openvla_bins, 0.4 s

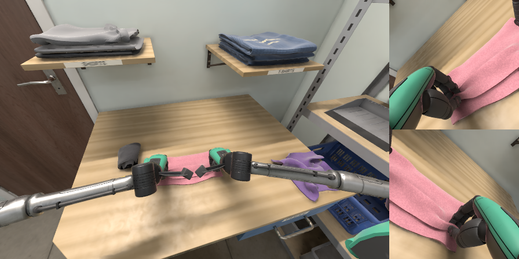R 76 154 591, -3 68 73, -22 -72 66, 0, tips 16 45 121, 18 61 126, 4 57 125, -13 52 121, -27 54 109. L -117 171 561, -3 68 73, 8 73 -68, 0, tips 18 -44 121, 22 -59 126, 4 -56 125, -12 -52 122, -28 -53 109. Base. Head -12 36. Camera 1329, 2 -75 -66

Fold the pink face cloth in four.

129 130 125 128 128 128 8 125 102 140 129 143 134 127 137 131 128 135 128 128 133 128 129 129 125 128 128 128 6 125 153 140 129 113 134 128 119 132 128 122 128 128 122 128 128 128 128 128 128
